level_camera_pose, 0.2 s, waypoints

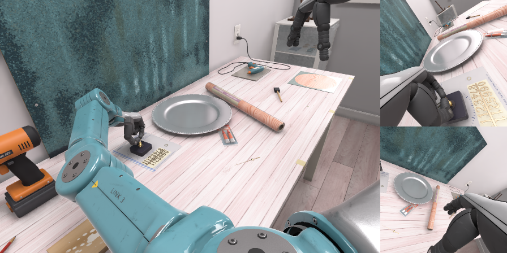R 254 151 544, 0 100 0, -19 0 98, 96, tips 15 -12 123, 21 106 124, 4 106 125. L -183 467 643, 17 99 -1, -25 3 -97, 0, tips 18 -36 104, 19 -54 106, 7 -44 70. Camera 1254, -2 54 84, 100 3 0
R564538386500600500481500598096t500500500i500500500m500500500 L454617411517599499475503403000t500500500i500500500m500500500

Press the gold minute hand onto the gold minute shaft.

R563538386500600500481500598096 L454617410516599497475502403000t500497500i500503500
